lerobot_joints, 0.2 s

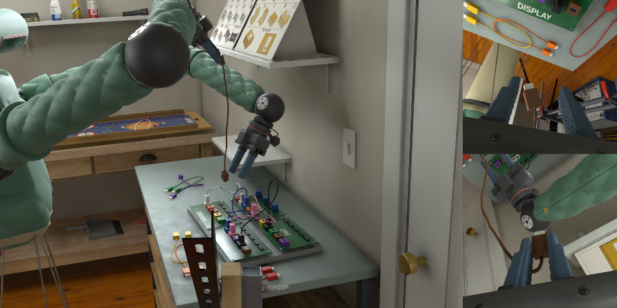R joints 123 45 -87 121 -93 90 -84, 679 -128 598, 60 1 -80, 28 93 23, 19. L joints 108 8 -115 82 -37 82 68, 707 -166 268, -54 -7 -84, 15 -99 -1, 49. Torso joints 774. Base. Camera 262 -1561 745, 28 92 -28, 95 -31 -5
{"right_j1.pos": 122.7, "right_j2.pos": 45.1, "right_j3.pos": -87.3, "right_j4.pos": 120.5, "right_j5.pos": -93.3, "right_j6.pos": 90.4, "right_j7.pos": -83.8, "right_grip.pos": 17, "left_j1.pos": 107.8, "left_j2.pos": 7.6, "left_j3.pos": -114.6, "left_j4.pos": 82.1, "left_j5.pos": -36.5, "left_j6.pos": 82.3, "left_j7.pos": 68.2, "left_grip.pos": 45, "t1.pos": 774.3, "forward.pos": 0.0, "left.pos": 0.0, "turn_left.pos": 0.0}

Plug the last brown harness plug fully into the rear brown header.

{"right_j1.pos": 122.7, "right_j2.pos": 45.0, "right_j3.pos": -87.3, "right_j4.pos": 120.5, "right_j5.pos": -93.3, "right_j6.pos": 90.4, "right_j7.pos": -83.7, "right_grip.pos": 0, "left_j1.pos": 107.4, "left_j2.pos": 7.2, "left_j3.pos": -114.2, "left_j4.pos": 81.8, "left_j5.pos": -36.6, "left_j6.pos": 83.4, "left_j7.pos": 66.6, "left_grip.pos": 45, "t1.pos": 774.2, "forward.pos": 0.0, "left.pos": -0.1, "turn_left.pos": 0.0}
